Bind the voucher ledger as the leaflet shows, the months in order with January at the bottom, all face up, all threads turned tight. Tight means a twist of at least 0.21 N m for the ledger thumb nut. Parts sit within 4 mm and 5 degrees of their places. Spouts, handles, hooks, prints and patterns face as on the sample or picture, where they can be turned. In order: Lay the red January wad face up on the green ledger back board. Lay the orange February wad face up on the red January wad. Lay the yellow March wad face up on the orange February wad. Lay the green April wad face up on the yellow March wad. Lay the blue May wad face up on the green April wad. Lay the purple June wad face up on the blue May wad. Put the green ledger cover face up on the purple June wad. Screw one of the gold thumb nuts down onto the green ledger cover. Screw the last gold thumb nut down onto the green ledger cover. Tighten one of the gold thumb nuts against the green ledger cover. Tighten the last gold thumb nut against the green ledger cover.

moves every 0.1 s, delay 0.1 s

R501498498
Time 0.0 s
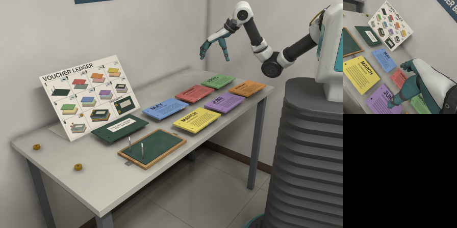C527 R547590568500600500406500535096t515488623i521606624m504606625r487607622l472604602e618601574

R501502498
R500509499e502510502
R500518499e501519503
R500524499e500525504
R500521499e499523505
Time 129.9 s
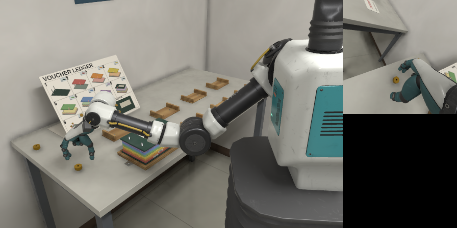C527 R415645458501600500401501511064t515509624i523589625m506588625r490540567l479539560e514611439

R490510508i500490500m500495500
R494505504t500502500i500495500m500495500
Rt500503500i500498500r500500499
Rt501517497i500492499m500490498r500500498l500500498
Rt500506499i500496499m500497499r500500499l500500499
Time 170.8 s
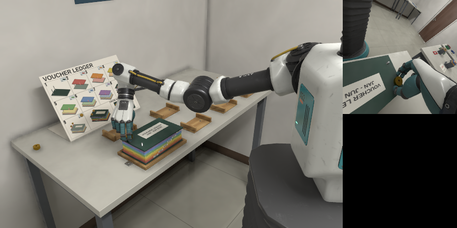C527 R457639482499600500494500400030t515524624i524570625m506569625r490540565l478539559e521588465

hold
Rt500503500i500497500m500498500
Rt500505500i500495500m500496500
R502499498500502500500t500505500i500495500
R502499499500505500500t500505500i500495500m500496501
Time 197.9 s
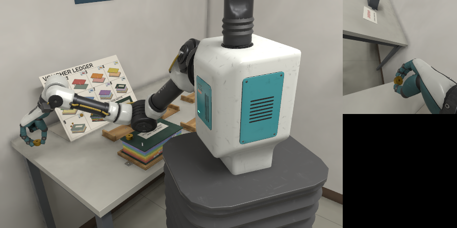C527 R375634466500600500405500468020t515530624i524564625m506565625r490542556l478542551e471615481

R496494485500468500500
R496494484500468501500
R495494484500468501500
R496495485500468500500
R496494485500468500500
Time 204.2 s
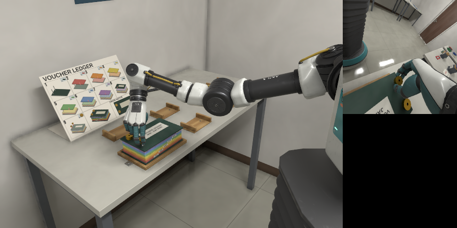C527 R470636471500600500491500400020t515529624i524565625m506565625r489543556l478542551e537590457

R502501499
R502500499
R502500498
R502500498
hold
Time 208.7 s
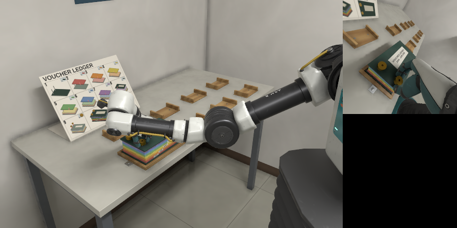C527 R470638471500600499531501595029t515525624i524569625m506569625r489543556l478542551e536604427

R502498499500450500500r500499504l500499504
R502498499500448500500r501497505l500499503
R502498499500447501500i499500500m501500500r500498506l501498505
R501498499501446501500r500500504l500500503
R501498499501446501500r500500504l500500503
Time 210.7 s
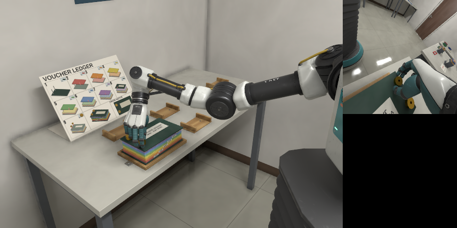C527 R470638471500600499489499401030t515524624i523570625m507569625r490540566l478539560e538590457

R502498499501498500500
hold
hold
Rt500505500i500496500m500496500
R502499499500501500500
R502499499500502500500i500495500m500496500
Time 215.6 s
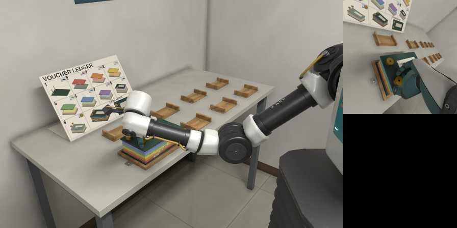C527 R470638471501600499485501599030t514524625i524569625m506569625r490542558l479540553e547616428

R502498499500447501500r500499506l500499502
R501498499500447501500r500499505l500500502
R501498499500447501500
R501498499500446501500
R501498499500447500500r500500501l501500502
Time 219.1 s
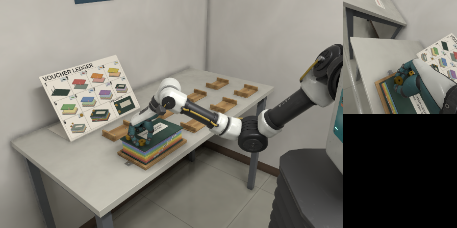C527 R470639471500600499404500527020t515529624i525564625m506564625r490541557l478541552e564624448

R501498499500553499500t502516495i498492497r500501499l500501499
R501498499501554499500
R500498499501554498500
R500498499501553499500r499501499
R501498499500553499500
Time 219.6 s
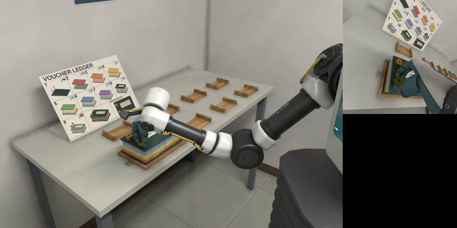C527 R470639471500600499467501594020t515529624i524564625m506564625r490542557l478542551e551620429

R501498500500553499500
R501498500500552499500
R501498500501547500500
R502498499501540500500
R502498500500533500500
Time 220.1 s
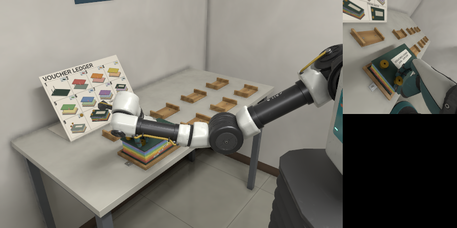C527 R470639471500600500556500583020t515529624i524564625m506564625r489542556l478542551e534601427

R501498500500529500500
R502498500500521500500
R502497499500511500500
hold
R502498499
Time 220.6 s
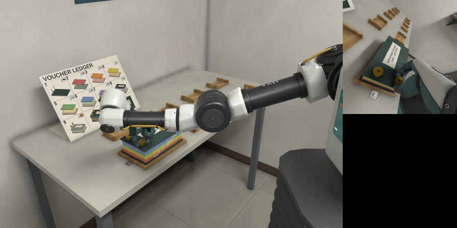C527 R470639471500600500575500566020t514529624i524563625m506564625r489542556l478542551e527587429

hold
R502498499500499500500t502512497i499495499m500495499
R502497499500498500500t501503500i500498500m500499500
R502497499500495500500t500499500i500501500m500501500
R502498499500485500500t500497500i500503500m500503500
R502498499500475500500t500497500i500504500m500504500
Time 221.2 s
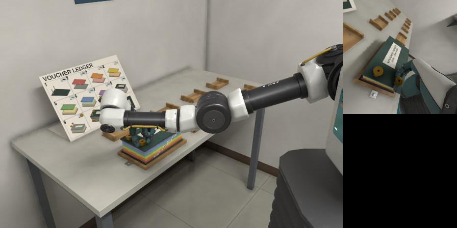C527 R470638471500600499571500571023t515527625i524565625m506565625r489542556l478542551e530592428

R502498499500469500500i500503500
R501498499500462501500
R501498499500455501500r500499502l500499501
R501498498501450500500i500501500r500499504l501498503
R501498499501448500500l501497504
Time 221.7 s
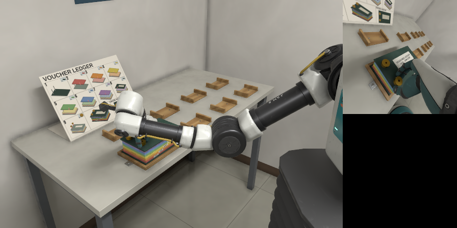C527 R470638471500600499511501599029t515525625i524568625m506569625r490542557l478541552e544614427

R501498499500448501500r500499506l501499505
R501498499500447501500m501501500
R501498499500446501500r500499505l500500503
R501498499500447500500r500500502
R501498499500447500500r500500502l500500502
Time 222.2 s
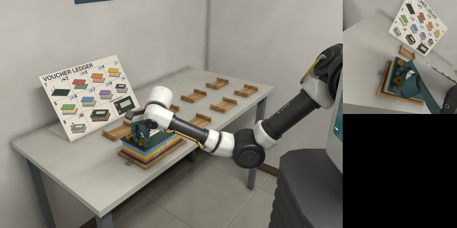C527 R470638471500600499425501566030t515524625i524569625m507569625r490540565l478539558e560624439

R501498499500447501500
R501498499499446501500
R501498499499446500500
R501497499499446500500
R501497499499446500500
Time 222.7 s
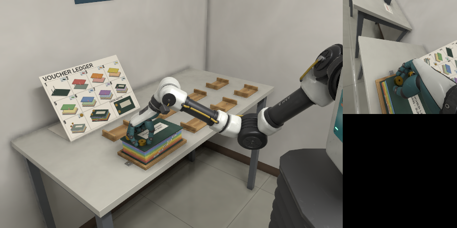C527 R470639471500600501403500476030t515524625i524569625m507570625r490540566l478539559e564617460

R501497500499447500500
R501497500499448500500
R501497499499453500500
R501498498499462500500
R501498499500469501500
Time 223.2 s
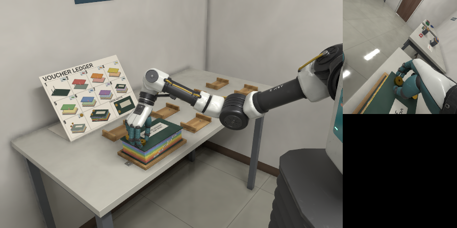C527 R470639471500600499458500409030t515524625i524569625m507570625r490540566l478539559e546600460

R502497499500472501500
R502497499500481500500
R502497498
R502498499501498500500
hold
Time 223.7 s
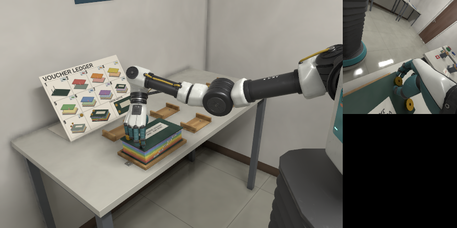C527 R470638471500600499490499401030t515524625i524569625m507570625r490540566l478539559e537589457

hold
hold
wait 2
R502498498500501500500t500507500i499496500m500495500
hold
R502499499500502500500t500504500i500495500m500495500
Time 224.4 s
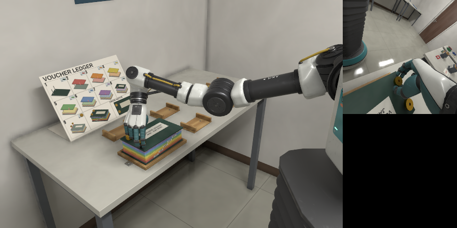C527 R470638471500600499490499401026t514526625i524567625m507567625r490540566l478539559e537590457

R502499498500504500500t501501499i500495500
R502499499500514500500t501506498i500499500
R502499499501524500500t502513497i499498499m499496498r500500498l501500499
R502499499500530500500t502519495i499496498m499494497r500500497l501500497
R502498499500535500500t503519495i499493498m499492497
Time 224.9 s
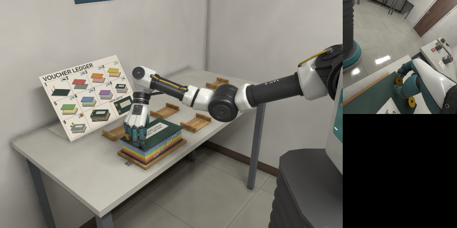C527 R470639471500600500466500406021t514528625i524564625m506565625r490540565l479539559e547601460

R501498498500542500500m500492497r500500497l501500497
R501498498500549500500t503517495m500491497r500500497l501501498
R501498498500552500500l501501498
R501498498500553500500r500500497l500500498
R500498498500554500500
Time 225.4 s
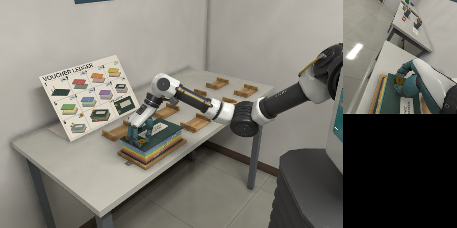C527 R470639471501600500408500461020t514530624i524565625m506566625r490540561l479540555e564617460

R500498498500554500500r500501497l500500498
R500498499500554500500
R500498499501554499500
R500498499501553499500r500501498l500501498
R500498499501553499500
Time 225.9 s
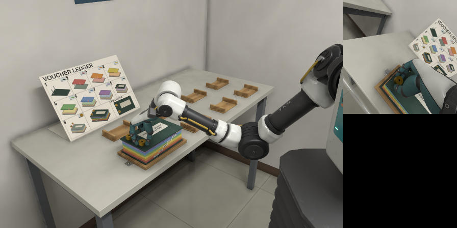C527 R470639471500600499415500553020t514530624i524564625m506565625r490541558l479540553e560624439

R500498499501554499500
R501498500501554498500r500502499l500501500
R501498500500554498500
R501498500500554499500
R501498499501553499500
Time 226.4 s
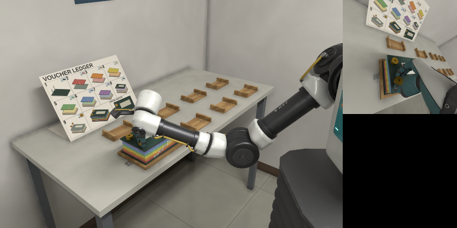C527 R470639471500600499495501600020t514530625i524564625m506565625r490543556l478542551e544613427

R501498499501548499500
R502498500500539499500
R502498500500532500500
R502498500500530500500
R502498499500522500500
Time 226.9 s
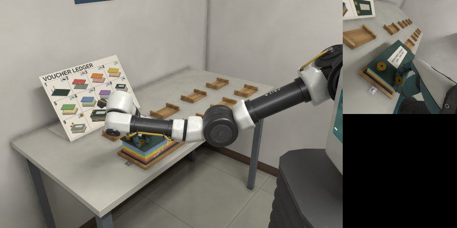C527 R470639471500600500564500577020t514530624i524564625m506565625r490543556l478542551e529592428

R502498499500510500500
hold
hold
Rt503516496m500492497
R502498499500499500500t501508498i499497499m500496499
R502497499500496500500t500499500i500501500m500501500
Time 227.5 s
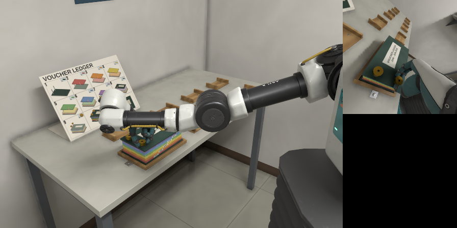C527 R470639471500600500574500567020t514529625i524564625m506565625r490543556l478542551e527587429

R502498499500485501500t500498500i500503500m500502500
R502498499500475501500t500496500i500504500m500504500
R502498499500470500500i500504500m500504500
R501497499500464500500i500502500m500503500
R501498499500456500500t500498500i500501500m500501500r500498502l500499502
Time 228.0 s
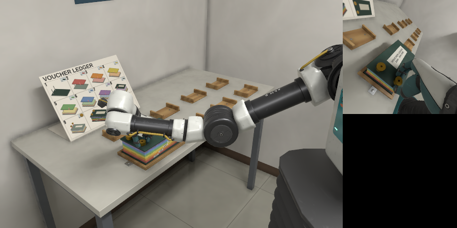C527 R470638471500600499545501589029t514525625i524569625m506569626r490543556l478542551e537605427

R501499498500450500500t500499500r500499504
R501498499500447501500r500498507l501498505
R501498499500447501500t501500500l501499503
R502498499501447501500r500500504
R501498499501447501500r500500502l500500502
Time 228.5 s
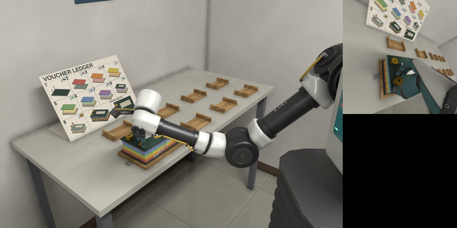C527 R470639471500600499457501590031t515524625i524569625m506570626r490541563l479540556e554622431

R501498499500447501500r500500502
R501498499500447500500
R501498499500446500500r500500502l500500502
R501498499499446500500r500499501
R501498499499446500500
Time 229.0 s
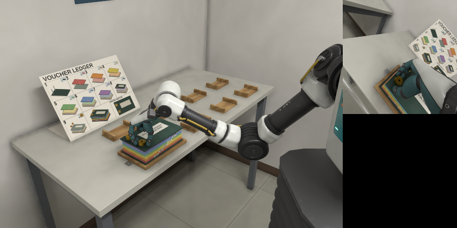C527 R470639471501600500400500506031t515524625i524569625m506570626r490541566l478540559e565622452

R501498499499447500500
R501497499499447500500l501499501
R501497500499447500500
R501497500499448500500
R501497499499452500500
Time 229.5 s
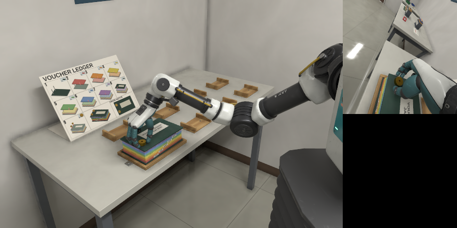C527 R470639471500600500430501429031t515524625i524569625m506570626r490540566l479539560e554608462

R501497499499461501500
R501497499500468501500
R502498499500472500500
R502497498500480500500
R502497498500491500500
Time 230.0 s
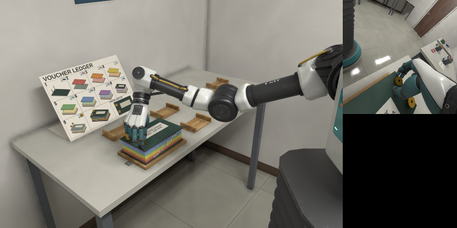C527 R470639471500600499486499401031t515524625i524569625m506570626r490540566l479539560e538591457

R502498499501497500500
hold
R502498499
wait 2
R502498498500501500500t500506500i500495500m500494500
hold
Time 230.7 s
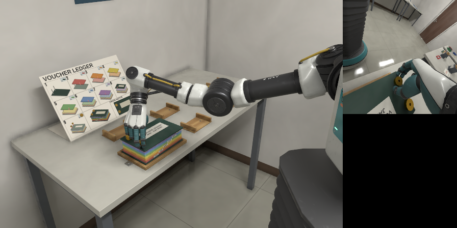C527 R470638471500600499490499400029t515525625i524568625m506569626r490540566l479539560e537590457

R501499499500502500500t500506500i500495500m500494500
R501499499500505500500t500502499m500498499
R501499499500514500500t500508498i499498499m500496498l500500499
R501499499500524500500t501514496i499495498m500494497r500500497l500500497
R502498499500530500500t502518495i499493498m499492497
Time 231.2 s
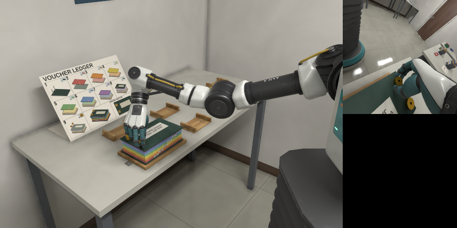C527 R470639471501600500476500403022t515527625i524564625m506565625r490540566l479539559e543597459

R502498498500535500500r500500497l501500497
R501498498500542500500r500500497l501501497
R501498498500549500500m500492497
R501498498500552500500r500500497l500500498
R501498498500554500500r500500497l500500498
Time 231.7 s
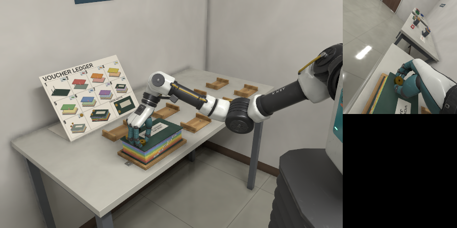C527 R470639471501600500412500452020t514529624i524564625m506564625r491540560l479540554e562614462

R500498498500554500500
R500498498500554500500
R500498498501554500500t504516496r499501498l500501498
R500498498501554499500
R500498499501553499500
